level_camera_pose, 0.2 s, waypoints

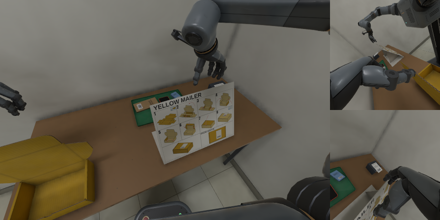R 155 289 426, 0 100 0, 80 0 61, 78, tips 17 0 124, 28 94 125, 6 94 125, -17 94 121. L -476 291 250, 16 99 3, -95 16 -25, 33, tips 89 -17 100, 25 -63 125, 6 -71 126, -13 -51 118. Base. Head -7 49. Camera 1377, 0 75 66, 100 0 0
R539572356500600500580500561078t500500500i500500500m500500500r500500500 L381573313516599503405516475033t500500500i500500500m500500500r500500500 B500500500 E500500

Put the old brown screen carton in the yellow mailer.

R539572356500600500579500561078 L381573312t500500501 B500500571
